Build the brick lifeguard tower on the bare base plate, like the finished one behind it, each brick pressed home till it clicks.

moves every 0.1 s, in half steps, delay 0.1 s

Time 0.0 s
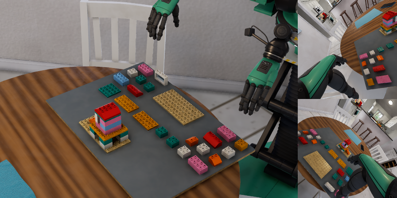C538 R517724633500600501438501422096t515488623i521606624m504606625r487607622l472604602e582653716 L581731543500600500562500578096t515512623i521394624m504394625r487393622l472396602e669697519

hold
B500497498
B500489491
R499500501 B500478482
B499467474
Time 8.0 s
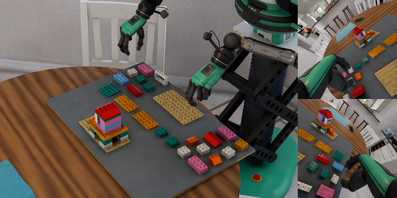C538 R485760652501600501416501446037t515521624i523573625m506573625r490540566l479539559e519690747 L544747556500600500583500556034t516477624i523428625m506428625r490459565l479461559e648701543

R500552503e492502489 L535548413500502500500i500498500
R500546503 L534554417
R500540503501502501500 L532560424
R500534503 L528566434
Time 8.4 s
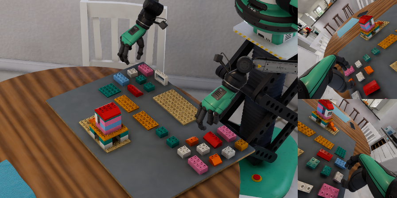C538 R485769653501600501415501447039t515520624i523574625m507574625r490540566l479539560e518690745 L550756541500600500584500555040t515481625i524426625m506426625r490460566l478461560e656701544

R499526501500502500500 L519566454500502500500
R500522503 L512560475
R500514500500502500500 L503542492
R501508501 L501526499
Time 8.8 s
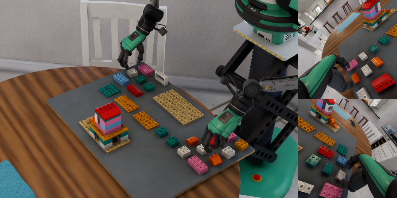C538 R485775653500600501415501448040t515520624i523575625m507574625r490540566l479539560e516692743 L555771530500600500584500554040t515481625i524426625m506426625r490460566l478461560e659704545

L500512500
hold
hold
hold
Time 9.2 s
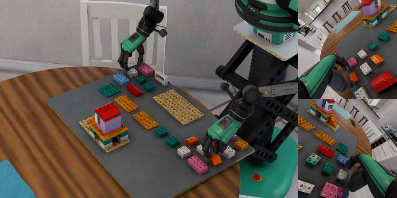C538 R485776653500600501414501448040t515520624i523575625m507574625r490540566l479539560e516692743 L555773530500600500584500554040t515481625i524426625m506426625r490460566l478461560e659705545

hold
hold
L500498500
R500500500
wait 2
R500502500 L501502501
R500522500 L501528501500498500500e493502498
R499542501500498500500t500502500i500498500m500498500 L503552503499498501500t500496500i500503500m500503500
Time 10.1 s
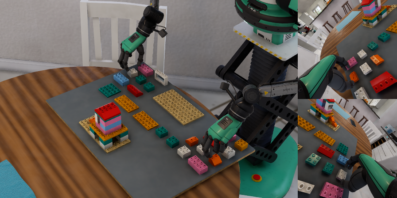C538 R485778653500600501414501448040t515520624i523575625m507574625r490540566l479539560e516693743 L555775530500600500584500554040t515481625i524426625m506426625r490460566l478461560e658705545

R499538501t500504500i500496500m500496500 L501546501t500494500i500505500m500505500
R500520500t500504500m500496500 L500524503t500494500i500505500
Rt500504500i500496500m500496500 L499506501t500496500i500505500m500504500
Rt500503500i500496500m500496500 L501502501t501491498i500504499m500504499r500500499l500500499
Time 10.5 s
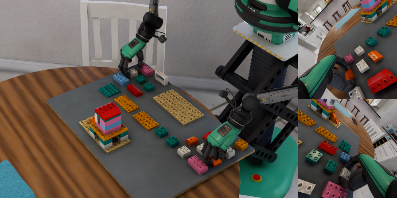C538 R485783654500600501415501448031t515524624i523570625m506570625r490540566l479539560e515694741 L555782531499600499584501555030t515475625i524431626m506431625r490460566l478461560e657707545

Rt500499500i500501500m500500501 Lt502480494i499509498m500509497r500500497l501500497
R499496499t501515496i499494498m499494498r500500498l500500498 L500498500t502474491i499511496m500511495
R501482499t503531489i499486496m499487494r500500497l501500497 L500486500t502479493i499510497m500510496r500500497l501499497
R506464494t504536485i498482494m499483492r500500497 L498470507t502480494i499511497m500511496r500500497
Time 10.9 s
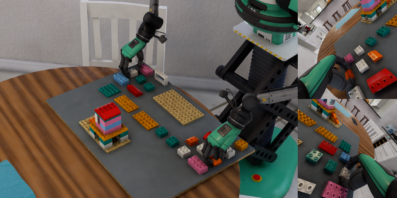C538 R485782653500600501415501448026t516527623i523569625m506568625r490540565l479539558e515694741 L555781531499600500584501555026t515472624i524431625m506431625r490460563l479460557e657706545

R526444481t503532487i498483495r500500497l501501497 L491450531500498500500t502481495r500500497l500500498
R543436467500498500500i498482495m500483494r500500497e494478491 L482440559r500500497l500500498
R545450463t502529489i499483495m500485494r500500497l500500498 L470450590500498500500t501482495i498509498m499510497r500500497l500500498
R536474471500498500500t502526491i499485496m500486495r500500497l500500498 L464470613t501483495m499508497r500499497l500499498
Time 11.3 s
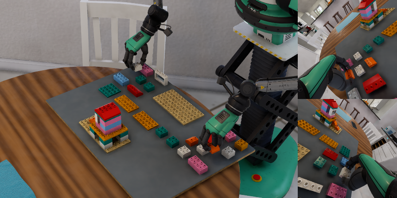C538 R491771648500600501415500447026t516528624i523568625m507568625r490540561l479540555e515691740 L552771541499600499583501556027t515473624i524432625m506432625r490460560l479460554e656705545

R520492483t501522493i499489497m499489496l500500498 L458488627501498499500t501485496i499507499m500507498l500499498e436522497
Rt501517495i499491498m499491497r500501497l500501498 L458498629501496499500t501486496m500507498r500499498l500499498e424528501
R501498499t501514497i499493499m499493498l500501498 L458508629r500499498e414534508
Rt501512497i499494499m500494498 L461516627500498500500t501488497i499506498m500506498l500499499e409542518
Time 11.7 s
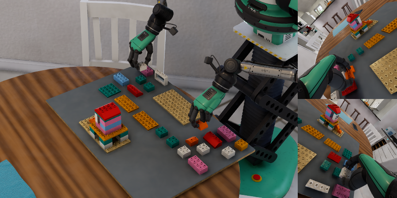C538 R494770646500600501415501447027t515526624i524568625m506568625r490541558l479540552e514690739 L543770567500600500582500558027t515473624i524432625m506432625r490459557l478459552e641711545

Rt501512497r500501499l500501499 L464522615500498500500t501489497r500499499e412542524
Rl500501499 L470526598i499505499r499498499e422538528
Rt501513497i499493498r499501499 L480528566t501487497i499506499
Rt501515496m500493498r499501499 L489524535t501484496i499508499m499508498
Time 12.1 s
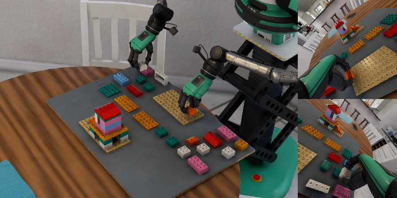C538 R494770646500600501416501447027t515526624i523568625m506568625r490542557l478542551e514690739 L537775587500600500581500559027t515474624i523431625m506432625r490457556l478458551e626719550

Rt501516496i499492498m500492498 L498514513i499508498m499508497
Rt501518495i499491498m499491497r500501499 L500504503500498500500
Lt501486496
Li500506498m500506498
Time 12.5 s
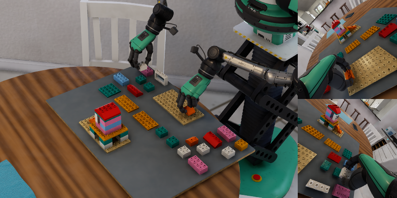C538 R494770646500600501416501447027t515526624i523568625m506568625r490543556l478542551e514690739 L536777589500600500581500559027t515474624i523432625m506432625r489457556l478458551e625720551

Rt502517496 L500502500
L501512499m500507498
L501520499499500501500t501483495i499508498m500508497
R500500500t501516496i499492498m500492498 L501516499t502481495i499509498m500509497
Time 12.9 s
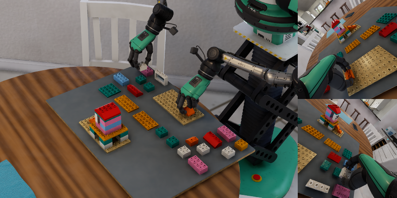C538 R494770646500600501415501447027t515526624i523568625m506568625r490543556l478542551e514690739 L537779589500600500580501559027t515473624i524432625m506432625r489457556l478458551e625721552

Rt501514496m500493498 L501506499
Ri500493498 L503502500
Rt501513497m500494498 L503502503
Lt501482495
